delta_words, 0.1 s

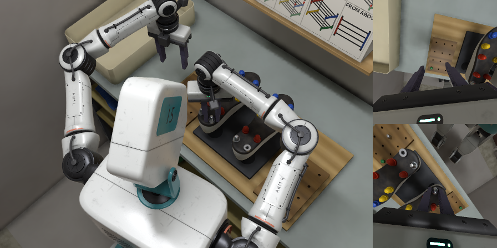R -16 1161 722, 0 100 0, -100 0 3, 24. L -135 1123 925, -1 100 0, 90 0 -43, 70. Base. Camera 1344, -7 85 52, 100 8 0

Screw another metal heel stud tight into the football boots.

R left 1 down 1 ccw 25 L right 0 B500500500
